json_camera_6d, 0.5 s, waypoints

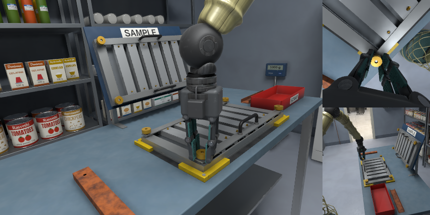R 96 98 468, 7 96 28, 89 6 -45, 25. Base. Camera 295, -8 -95 -29
{"arm": {"position": [0.096, 0.098, 0.468], "rotation": [0.450, -0.283, 0.847, 0.890, 0.064, -0.451], "gripper": 0.025}, "base": [0.000, 0.000, 0.000]}

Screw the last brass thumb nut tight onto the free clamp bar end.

{"arm": {"position": [0.096, 0.097, 0.468], "rotation": [-0.155, -0.268, 0.951, 0.985, -0.118, 0.127], "gripper": 0.040}, "base": [0.000, 0.000, 0.000]}
